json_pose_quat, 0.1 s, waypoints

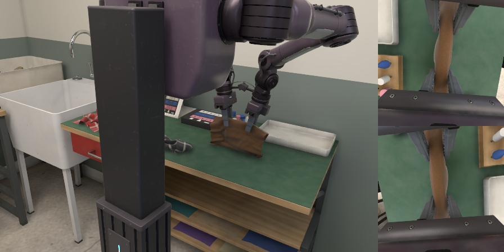R 503 -36 938, 0 21 -98, 100 3 0, 26. L 500 62 937, 1 -21 -98, -100 -4 0, 26. Base. Camera -565 -488 1404, 76 53 -38, 58 -81 2
{"right": {"position": [0.503, -0.036, 0.938], "rotation": [0.075, -0.692, -0.714, -0.074], "gripper": 0.026}, "left": {"position": [0.500, 0.062, 0.937], "rotation": [0.072, 0.716, -0.690, 0.077], "gripper": 0.026}, "base": [0.000, 0.000, 0.000]}

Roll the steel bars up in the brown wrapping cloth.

{"right": {"position": [0.482, -0.037, 0.917], "rotation": [0.074, -0.686, -0.721, -0.072], "gripper": 0.016}, "left": {"position": [0.480, 0.062, 0.917], "rotation": [0.072, 0.717, -0.689, 0.077], "gripper": 0.017}, "base": [0.000, -0.001, 0.000]}
